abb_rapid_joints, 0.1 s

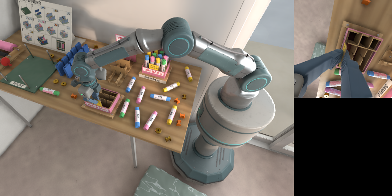R joints -22 57 57 -1 66 -157, 700 271 89, 0 -1 -100, 0 -100 1, 2. Torso joints 124. Base. Camera 293 681 827, 18 -56 -80, -94 -34 2
MoveAbsJ [-22.2,56.9,57.4,-0.5,65.6,-157.3], vmax, fine, tool0;
g_MoveTo 1.6;
Set_torso [124.1];
Set_base [0.0,0.0,0.0];

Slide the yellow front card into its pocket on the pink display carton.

MoveAbsJ [-22.2,57.2,57.6,-0.5,65.0,-157.3], vmax, fine, tool0;
g_MoveTo 0.0;
